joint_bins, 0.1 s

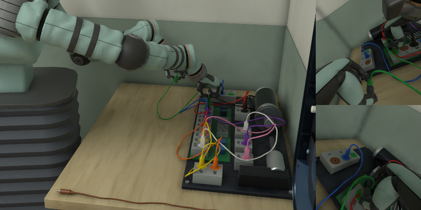R joints 72 15 -78 56 57 -53 92, 599 47 903, 0 26 -97, 100 1 0, 0, tips 15 30 88, 15 49 90, 5 37 60. L joints 23 19 -15 105 46 -95 66, 505 157 930, 2 -25 -97, -100 -9 1, 3, tips 13 -27 90, 15 -48 92, 6 -38 53. Torso joints 330. Base. Camera 288 -1314 1484, 9 91 -40, 100 -10 1

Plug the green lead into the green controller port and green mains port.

128 129 128 131 128 126 129 9 128 127 128 128 129 128 128 128 128 128 128 128 129 129 127 129 1 128 128 128 128 128 128 128 128 128 128 128 128 128
